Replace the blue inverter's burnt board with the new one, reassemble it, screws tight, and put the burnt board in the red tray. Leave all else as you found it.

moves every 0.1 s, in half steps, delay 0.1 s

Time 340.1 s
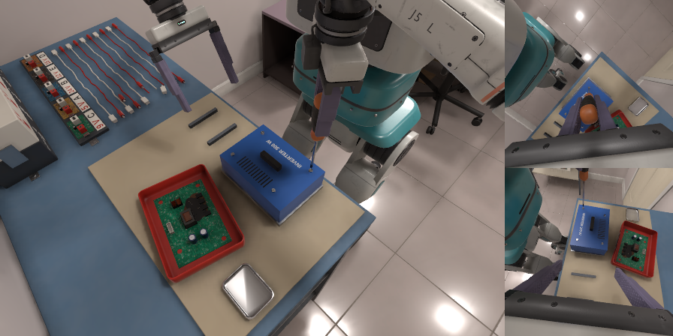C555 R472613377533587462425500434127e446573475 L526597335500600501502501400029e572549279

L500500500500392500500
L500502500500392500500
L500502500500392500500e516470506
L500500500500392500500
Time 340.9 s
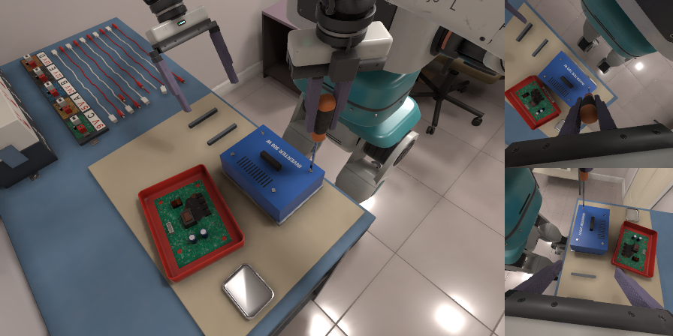C555 R472613377533587462425500434127e446573475 L526598335500600500598500521029e578538281

L500500500500392500500e512468512
L500500500500392500500
L500500500500392500500
L500502500500392500500e513470516
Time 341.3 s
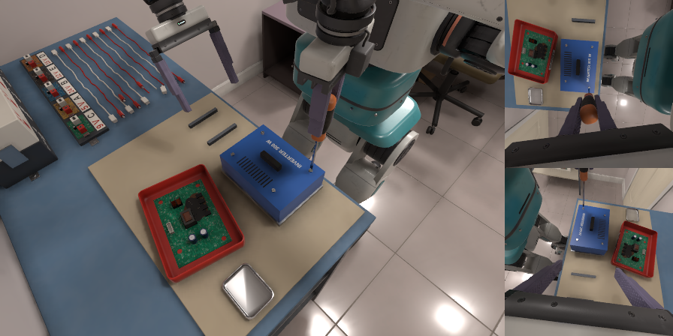C555 R472613377533587462425500434127e446573475 L526598335500600500550501586029e581531283

L500500500500390500500
L500500500500390500500e512468519
L500500500500392500500
L500500500500392500500e513468520
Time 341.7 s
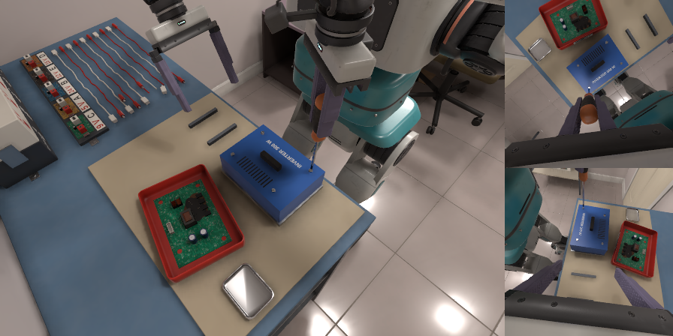C555 R472613377533587462425500434127e446573475 L526598335500600499469501595029e584524287

L501500502501392502500
L500500500501392502500e515468524
L500500500500400500500
L500500500500438500500
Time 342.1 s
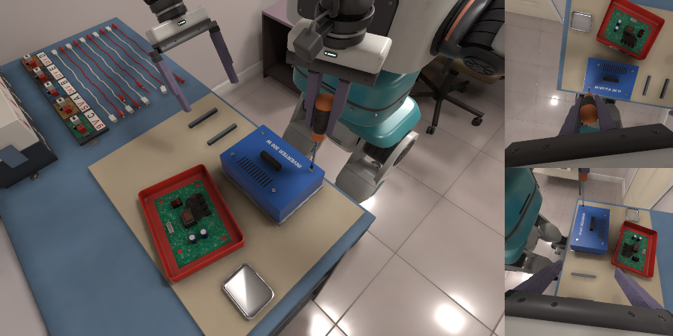C555 R472613377533587462425500434127e446573475 L526598335500600499409500542029e586517292

L500500500500478500500
hold
hold
L500508500500492500500
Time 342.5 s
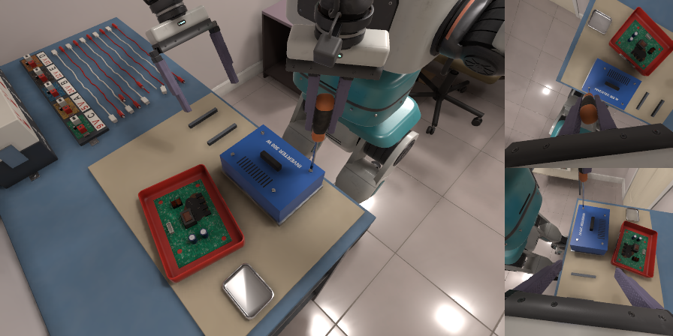C555 R472613377533587462425500434127e446573475 L526598335500600499403501524029e587515294

L500516500500490500500
L500512500500534500500e494510492
L500508500500584500500e491526480
L502508499500606500500e490536472
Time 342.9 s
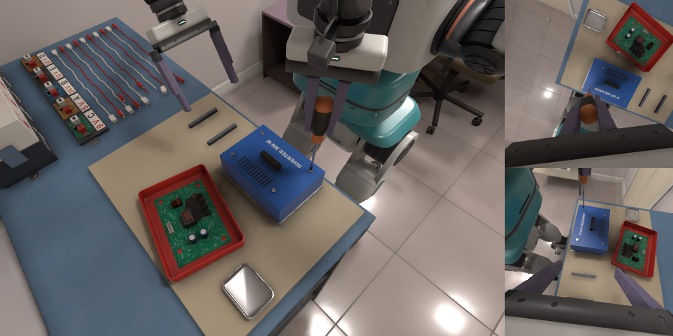C555 R472613377533587462425500434127e446573475 L526600335500600499405500531029e586516294

L500506500500610500500e488536472
L500506500500610500500
L499506498502610499500e489534479
L499506498502610499500
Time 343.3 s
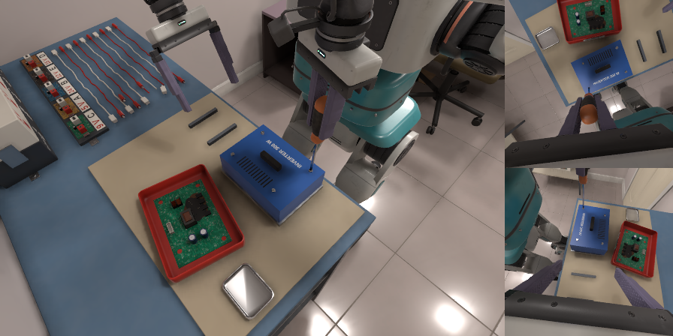C555 R472613377533587462425500434127e446573475 L526600335500600499467501594029e584523288

L500506500500610500500
L500506500500610500500e488532483
L500506500500610500500
L500506500500612500500
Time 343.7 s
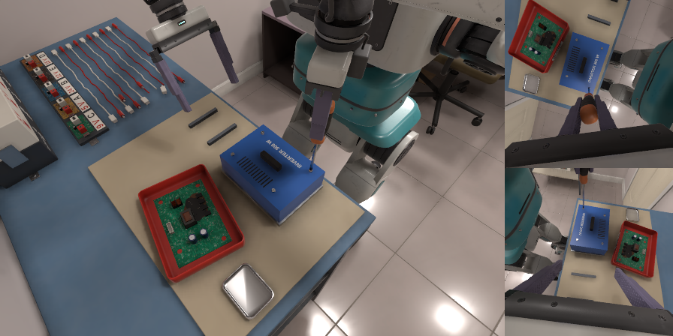C555 R472613377533587462425500434127e446573475 L526600335500600500538500592029e581530284

L500506500500612500500e490530487
L499506498500610500500
L499506498500610500500
L499506498500610500500e491530489
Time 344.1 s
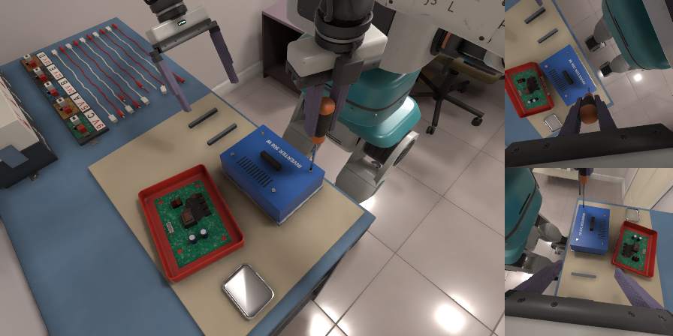C555 R472613377533587462425500434127e446573475 L526600336500600500597500523029e579536282

L500506500500610500500
L500506500500610500500
L499506498500610500500e492530491
L499508498501610502500
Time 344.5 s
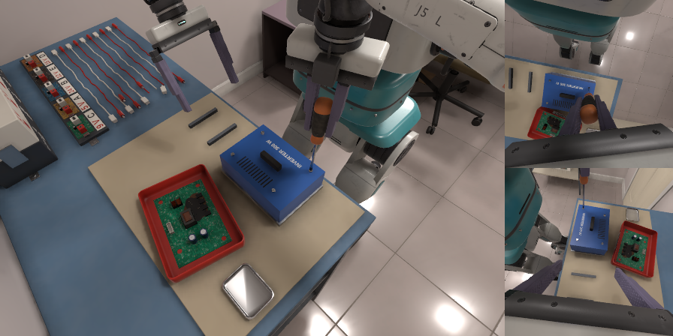C555 R472613377533587462425500434127e446573475 L526600336500600500582500443029e576543280

L500508500501610502500e491530493
L500508500500612500500e489528494
L500504500500602500500e489526496
L499494498502558499500
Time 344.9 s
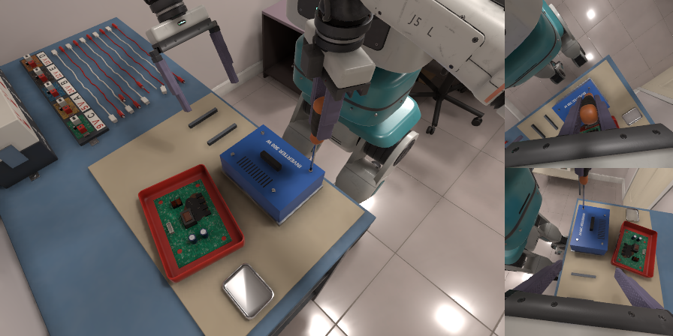C555 R472613377533587462425500434127e446573475 L527600336500600500514500401029e573548279

L500482500502506499500
L500482500500450500500
L500492500498410501500e513470505
L500500500500396500500e518468505
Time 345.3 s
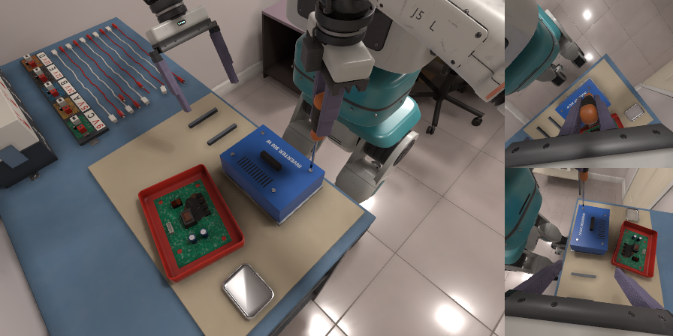C555 R472613377533587462425500434127e446573475 L526597335500600500525500403029e573548279

L500500500500392500500
L500500500500392500500
L500500500500392500500e516472506
R500500500 L500500500500392500500
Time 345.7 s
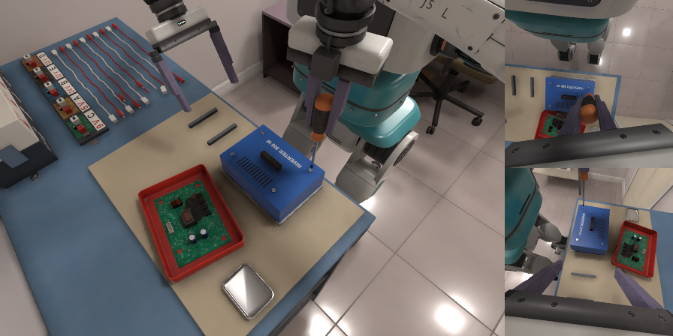C555 R472613377533587462425500434127e446573475 L526598335500600500588500453029e576542280

L500500500500392500500
L500500500500390500500e515470509
L500500500500390500500
L500500500500392500500e514468511
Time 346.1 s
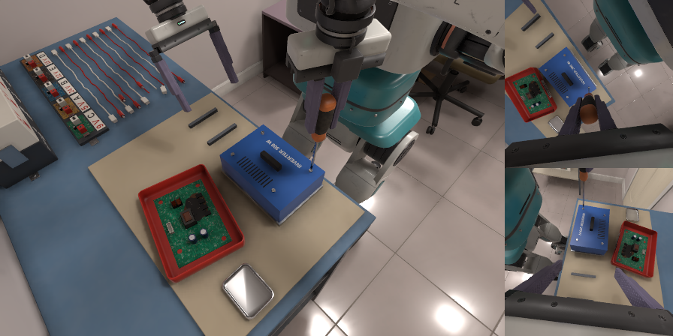C555 R472613377533587462425500434127e446573475 L526598335500600500594500534029e579535282

L500502500500392500500
L500500500500392500500
L500500500500392500500e514468518
L500500500500392500500
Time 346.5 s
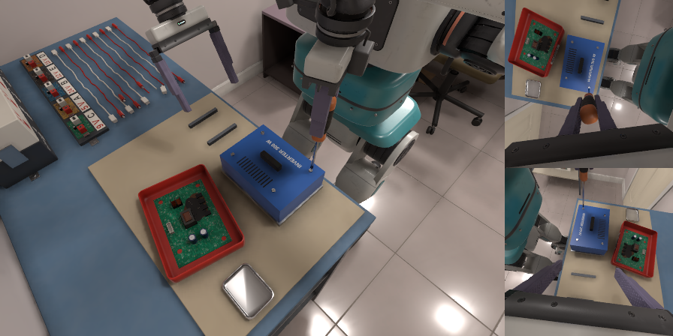C555 R472613377533587462425500434127e446573475 L526598335500600500538500593029e582529284

L500500500500392500500
L500500500500392500500e511468521
L500500500500390500500
L500500500500390500500e513466525
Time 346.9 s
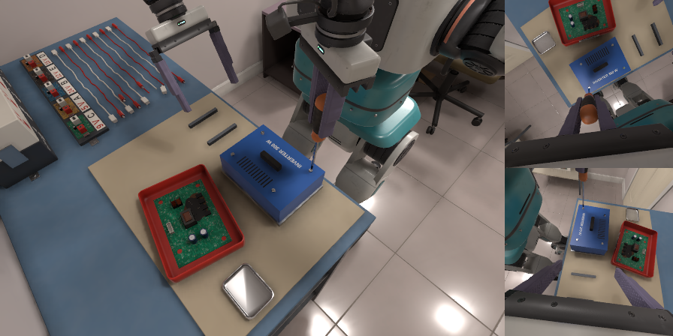C555 R472613377533587462425500434127e446573475 L526598335500600499457501590029e585522289

L500500500500392500500
L500500500500392500500
L500500500501400502500e511468530
L500500500501438502500
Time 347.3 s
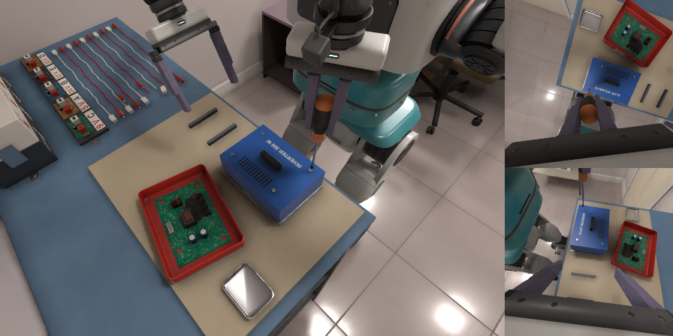C555 R472613377533587462425500434127e446573475 L526598335501600500404501529029e587515294

hold
L500500500500498500500
hold
L501500502500498500500
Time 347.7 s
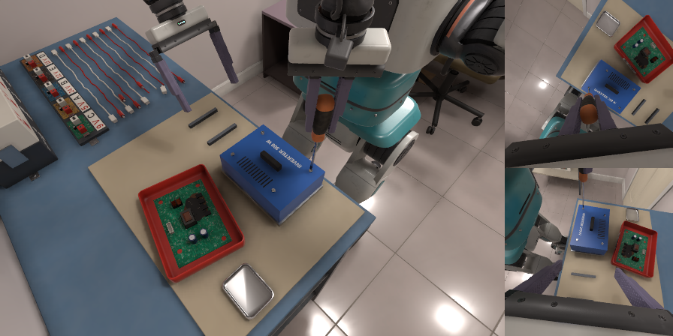C555 R472613377533587462425500434127e446573475 L526598335500600500401500511029e588512297

L501508502499490498500
L500516500
L498512501500534500500
L500506500500582500500
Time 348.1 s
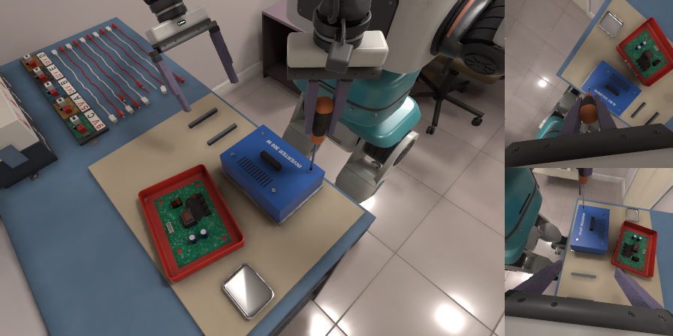C555 R472613377533587462425500434127e446573475 L526600335501600499401501510029e587511298

L502506499502606499500e491536469
L501506497502610499500
L500506500502610499500e488536472
L500506500500610500500
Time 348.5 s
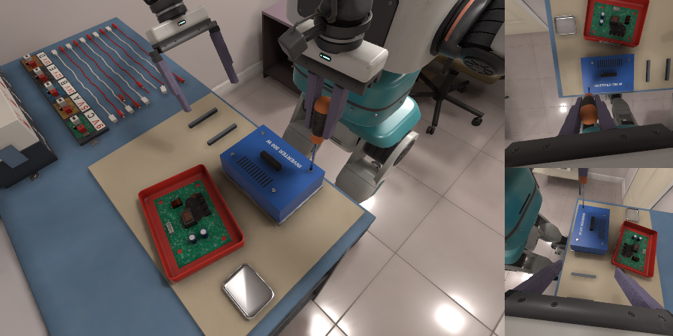C555 R472613377533587462425500434127e446573475 L526600335500600499429501570029e585518292

L500506500500610500500
L499506498500612500500e489534479
L499506498502612499500
L499506498500610500500e490532482
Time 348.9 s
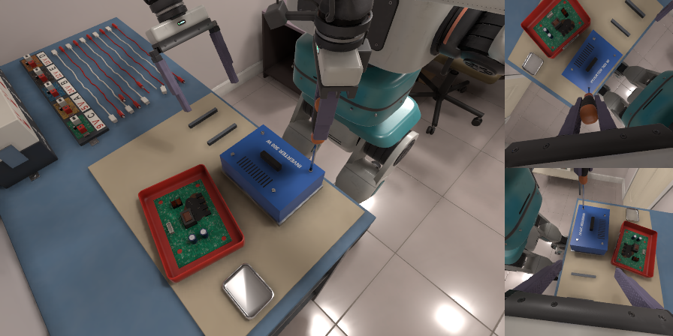C555 R472613377533587462425500434127e446573475 L526600336500600499516501599029e583525287

L500506500500610500500
L500506500500610500500
L499506498500610500500e490530487
L499506498500610500500
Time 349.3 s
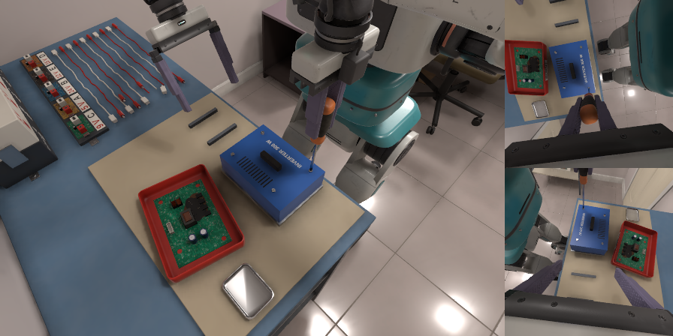C555 R472613377533587462425500434127e446573475 L526600336500600499584501555029e580532283

L499506498500610500500
L499506498500610500500e491530489
L499508498500610500500
L499508498500612500500e492528491
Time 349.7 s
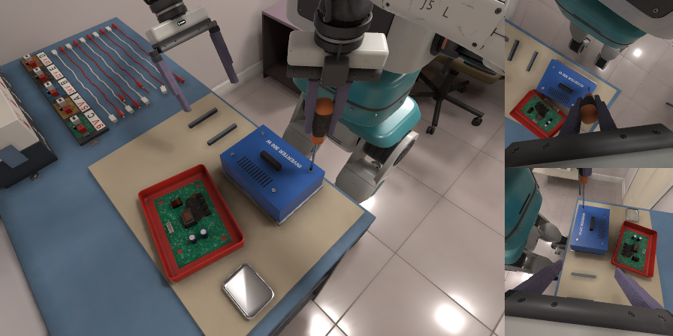C555 R472613377533587462425500434127e446573475 L526600336500600500599500485029e577538281

L499508498500612500500
L500508500500610500500
L500508500500610500500e490532491
L499504498502602499500e493524494
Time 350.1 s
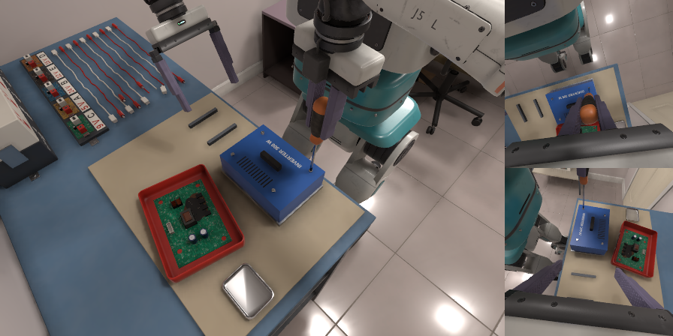C555 R472613377533587462425500434127e446573475 L526600336500600500546499411029e575544279

L499494498502558499500
L500482500501506502500
L500482500501450502500
L500492500500410500500
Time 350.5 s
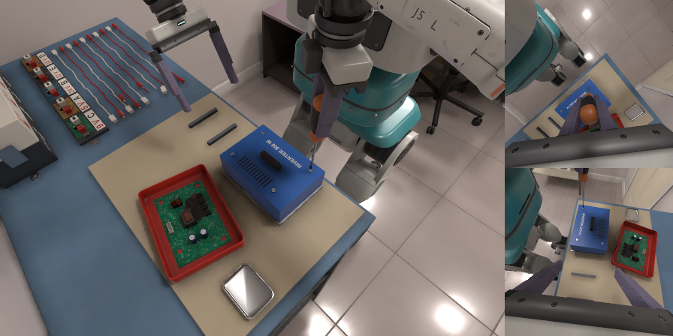C555 R472613377533587462425500434127e446573475 L526598336500600500520500402029e574546279

L500500500500394500500e514470507
L500500500500392500500
L500500500500392500500
L500500500500392500500e515468509
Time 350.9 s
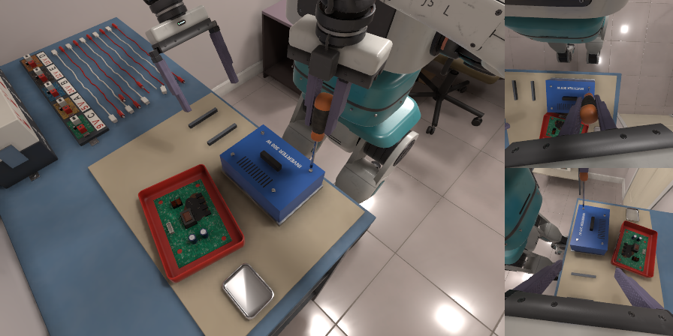C555 R472613377533587462425500434127e446573475 L526598335500600500585500447029e577541280

L500500500500392500500
L500500500500392500500
L500502500500392500500e514470511
L500500500500390500500
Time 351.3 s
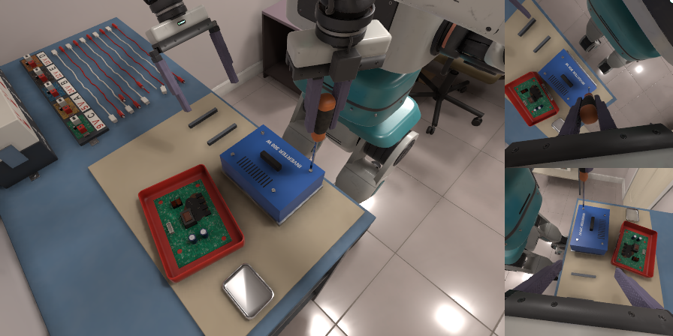C555 R472613377533587462425500434127e446573475 L526598335500600500599500517029e579534282

L500500500500390500500
L500500500500392500500e513468516
L500500500500392500500
L500500500500392500500
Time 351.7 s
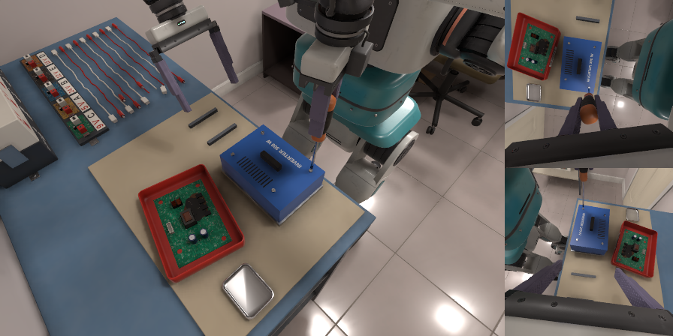C555 R472613377533587462425500434127e446573475 L526598335500600499544500590029e582527285

L500500500500392500500e512470519
L500500500500392500500
L500500500500392500500e513466525
L500500500501392502500
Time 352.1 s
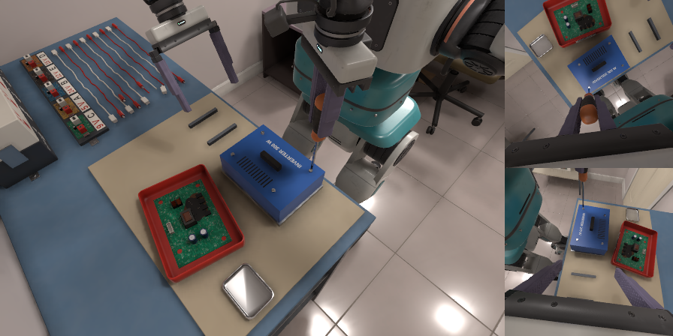C555 R472613377533587462425500434127e446573475 L526598335501600500463501593029e585521290

L500500500499392503500
L501500502500392500500e509464531
L500500500500390500500
L500500500500398500500e505482517
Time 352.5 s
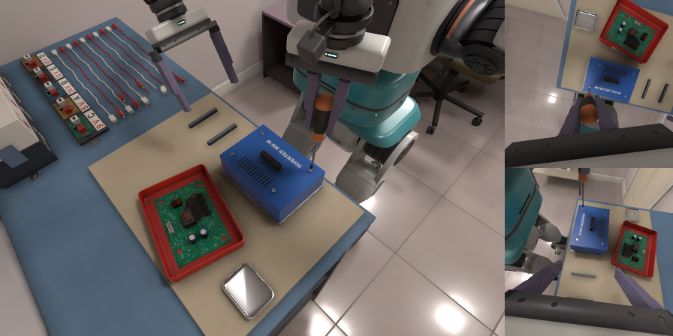C555 R472613377533587462425500434127e446573475 L526598335500600500406501535029e587513296

L500500500500438500500
hold
L500500500500498500500
hold
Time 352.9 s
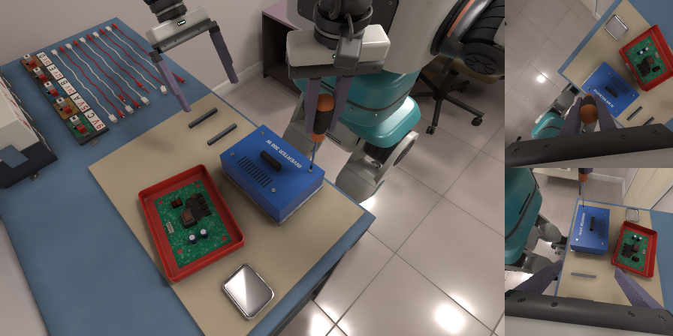C555 R472613377533587462425500434127e446573475 L526599335501600500400501497029e588511298

L500502500500498500500
L500510500500490500500
L500516500
L500512500500534500500
L502506499500584500500
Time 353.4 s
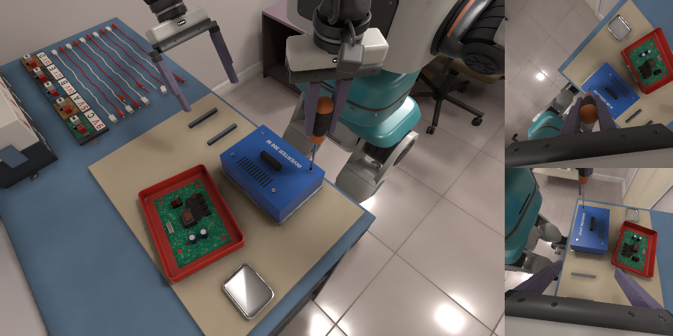C555 R472613377533587462425500434127e446573475 L526600335501600500400501492029e587510299

L501506497500606500500
L499506498502610499500e490538467
L499506498500610500500
L500506500500610500500
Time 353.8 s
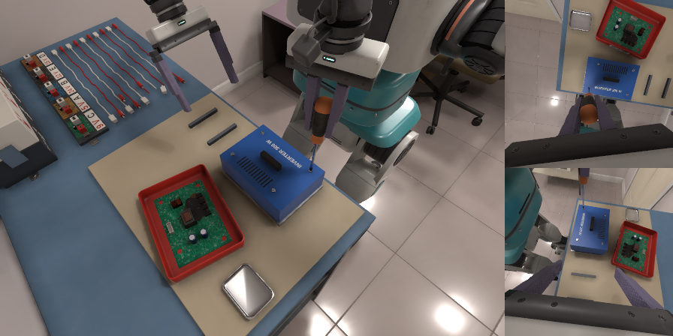C555 R472613377533587462425500434127e446573475 L526600335500600500420500560029e585518292

L500508500500610500500e490534476
L499508498500610500500e491532480
L499508498500610500500e491534480
L499508498500610500500e489534481
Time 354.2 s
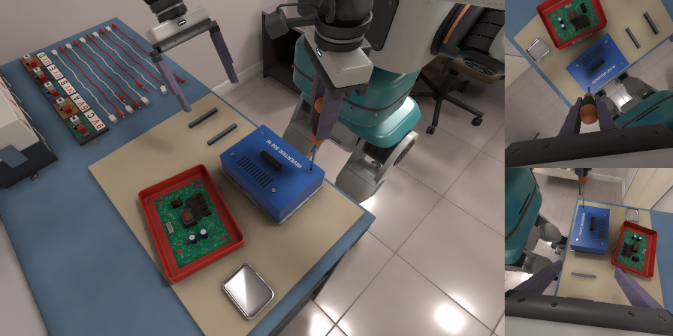C555 R472613377533587462425500434127e446573475 L526600336500600499491501600029e583525287

L500508500500612500500e489534481
L500508500500612500500e490534482
L500508500500610500500e489532485
L499508498502610499500e491534484
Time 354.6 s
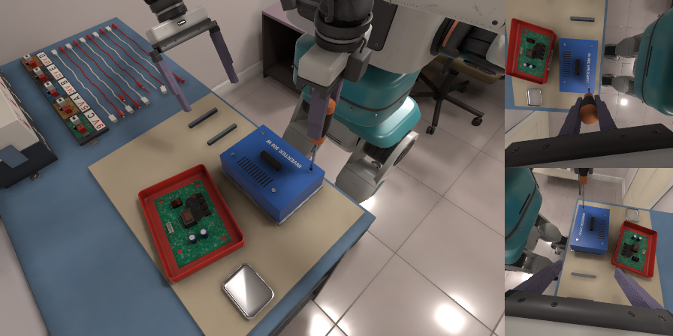C555 R472613377533587462425500434127e446573475 L526600336500600499568501573029e580531284

L499508498502610499500e490532487
L500508500500610500500e490532487
L500508500501612502500e492536486
L500508500502612499500e491532489
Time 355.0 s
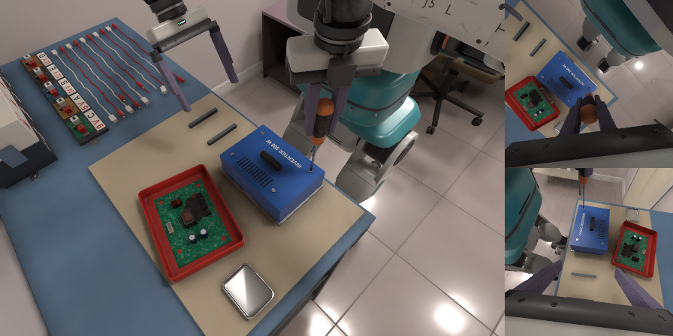C555 R472613377533587462425500434127e446573475 L526600336500600500600500499029e578537281

L499508498502610499500
L500508500500610500500
L500508500500610500500e490532491
L500506500502602499500e491524495
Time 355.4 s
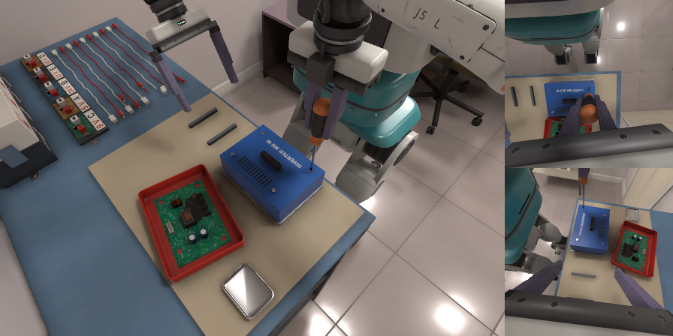C555 R472613377533587462425500434127e446573475 L526600336500600500566500425029e575544279

L500494500502558499500
L502482499501506502500
L500482500501452502500
L500492500500410500500
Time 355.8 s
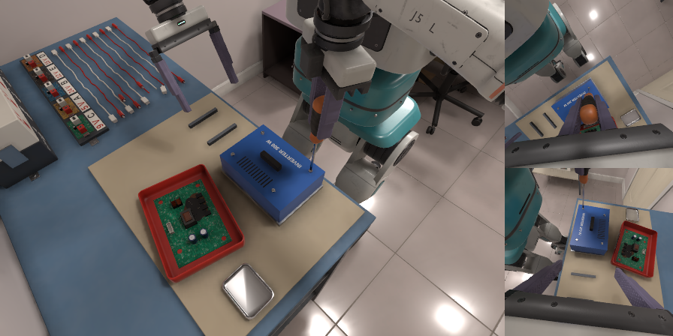C555 R472613377533587462425500434127e446573475 L526599335500600500527500404029e574546279

L500500500499394498500e513470505
L500500500500392500500
L500500500500392500500
L500500500500392500500e515470509
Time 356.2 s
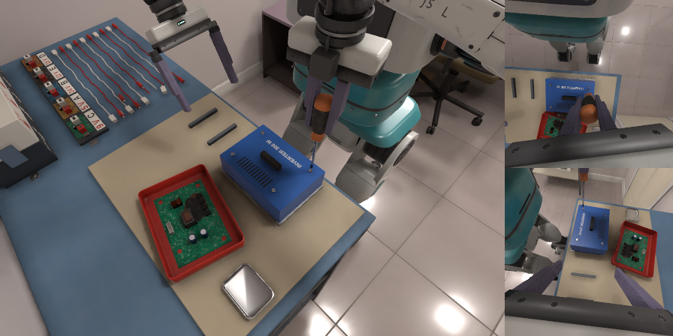C555 R472613377533587462425500434127e446573475 L526598335500600500587500450029e577540280

L500500500500392500500
L500500500500392500500
L500500500500392500500e514470511
L500500500500390500500
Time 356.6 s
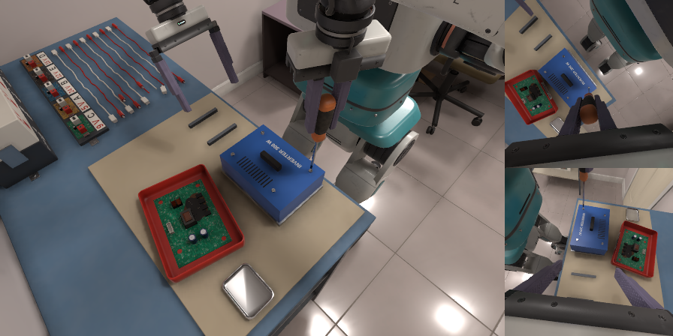C555 R472613377533587462425500434127e446573475 L526598335500600500598500520029e580534282

L500500500500390500500e515468513
L500502500500392500500
L500500500500392500500e512470517
L500500500500392500500
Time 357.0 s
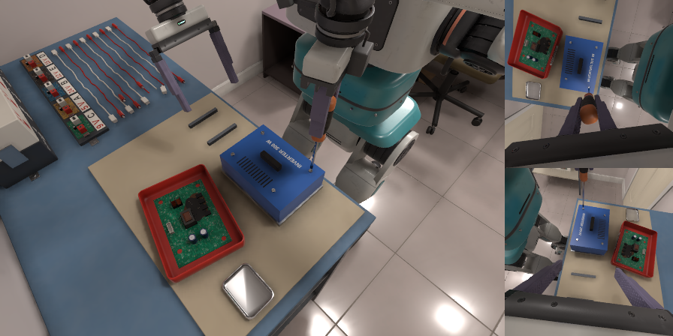C555 R472613377533587462425500434127e446573475 L526598335500600500541500591029e582527285

L500500500500392500500e513468520
L500500500500392500500
L500500500500392500500
L500500500500392500500e512466528
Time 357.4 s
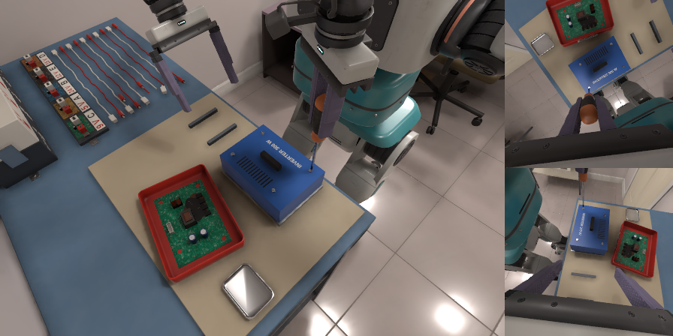C555 R472613377533587462425500434127e446573475 L526598335500600500460500592029e585520290

L500500500501392502500
L501500502501390502500
L500500500500390500500e509464535
L500500500500400500500e503476523
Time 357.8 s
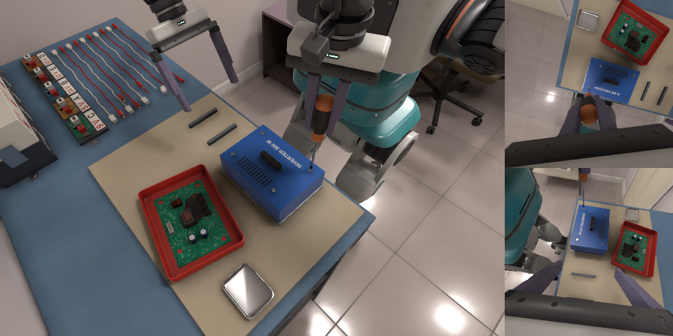C555 R472613377533587462425500434127e446573475 L526599335500600500409500541029e588514296

L498500501500438500500
hold
hold
hold
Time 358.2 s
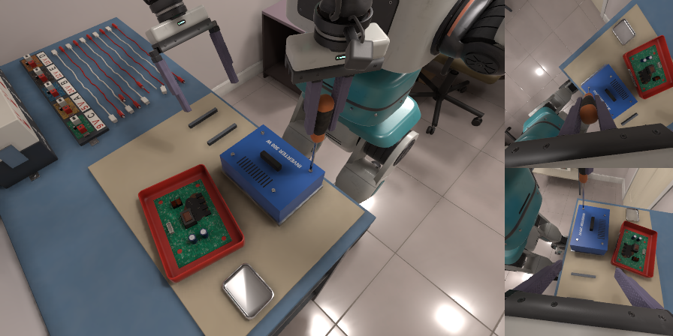C555 R472613377533587462425500434127e446573475 L526599335500600500401500483029e588510299

L503508501500490500500
L502516499
L500512500498532501500
L500506500500580500500
